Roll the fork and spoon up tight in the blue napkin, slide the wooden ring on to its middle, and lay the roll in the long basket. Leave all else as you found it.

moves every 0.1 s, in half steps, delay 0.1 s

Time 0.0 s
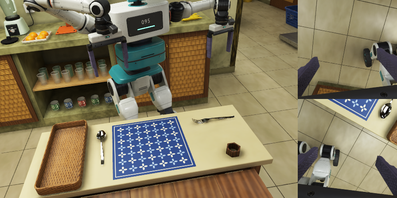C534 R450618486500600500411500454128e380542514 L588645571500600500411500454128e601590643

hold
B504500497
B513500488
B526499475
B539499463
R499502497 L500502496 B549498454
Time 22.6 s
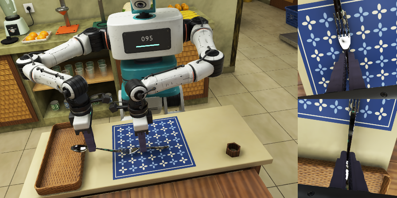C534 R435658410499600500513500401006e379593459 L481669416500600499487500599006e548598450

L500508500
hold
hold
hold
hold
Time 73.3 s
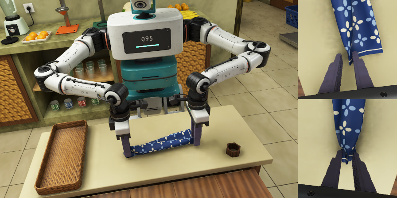C534 R466669415500600500514500401022e397600448 L532668424500600500486500599022e595599465

R497496524500500500540e490494504 L493496527500500500540
R497500523500500500540e490494504 L492500525500500500540
R498508516500500500540 L495510517500500500540
R499518508502500501534 L498518510500500500539
R500520504 L498518504
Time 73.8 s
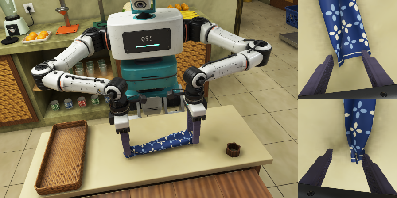C534 R465669420500600500514500401087e395600449 L531669430500600500486500599062e597600466

R500516500500500500500 L500516500
R500512500 L500512500
R500508500500500500483 L500508500
R500504496 L500504496500500500482
R502500490500500500467 L500502489500500500465
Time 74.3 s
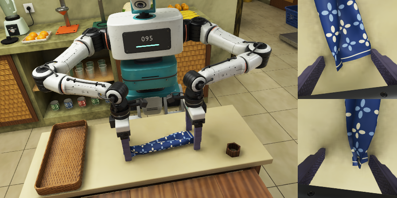C534 R465673420500600500514500401096e396601449 L530672430500600500486500599101e596602466

R502500490 L501500487
R502500490500500500480 L503500488500500500460
R503500488 L503500488500500500460
R503500488500500500484 L501500487500500500460
R501500487 L501500487500500500478
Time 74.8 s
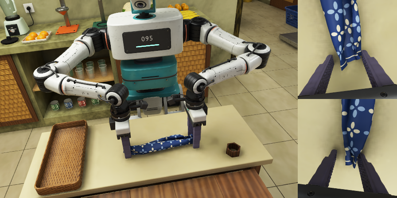C534 R465673417500600500513500401037e397601448 L531672427500600500486500599043e595602465

R500500489500500500484 L501500487500500500481
R502500490 L501502487
R502500490 L503500488
hold
hold
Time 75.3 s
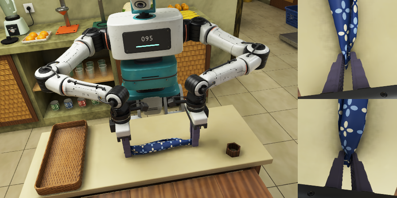C534 R466673415500600500513501401014e398601448 L531672424500600500486500599014e594602465

R500500500498500499493 L500502500498500499486
R500500500498500499493
R500500500500500500495 L500500500
hold
hold
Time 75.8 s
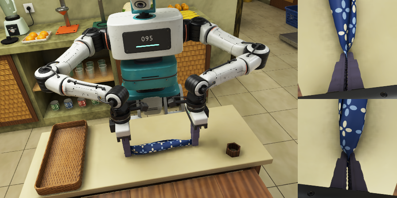C534 R466673415500600500513500401004e398601448 L531672424500600500486500599003e594602465

hold
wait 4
R500500500500500500522
hold
hold
hold
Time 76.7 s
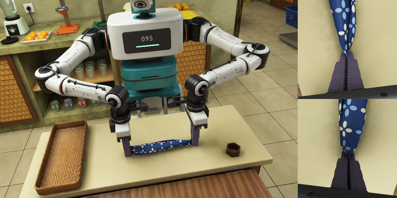C534 R466673415500600500513500401019e398601448 L531672424500600500486500599003e594602465

hold
hold
R500492500
R500474500
R510454502502500490537
R531438504504500474500
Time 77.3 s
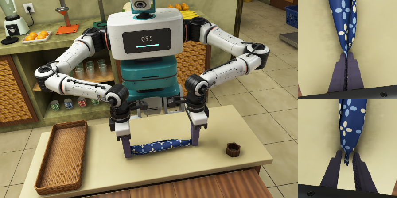C534 R466670415500600500513500401024e398600448 L531672424500600500486500599003e594602465

R553440507506500459500
R574458509506500453500e478510513
R580482511506500453500
R574500509505500455500
R552508506504500465500
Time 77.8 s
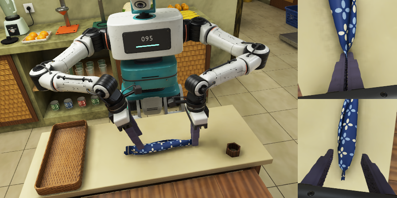C534 R481658417535593505513500401061e392602451 L531672424500600500486500599003e594602465

R523506503
R504500500500500496500
R500500500
hold
hold
